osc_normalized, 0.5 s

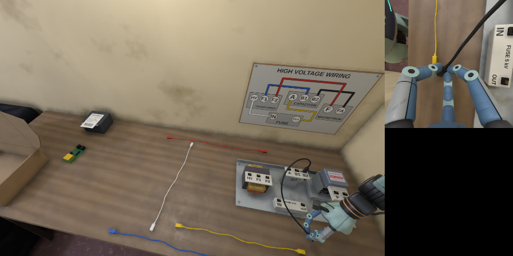R 267 -185 53, -17 44 -88, 76 -51 -40, 5, tips 0 -23 145, 6 0 146, -4 0 145. Base. Head 3 44. Camera 53 215 744, 72 4 -70, 5 -100 0

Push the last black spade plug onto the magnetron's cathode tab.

[0.007, -0.018, 0.098, 0.002, -0.042, -0.063, 0.55, 0.000, 0.000, 0.000, 0.000, 0.000, 0.000, 0.000, 0.000, 0.000, 0.000, 0.000, 0.000, 0.000, 0.000]
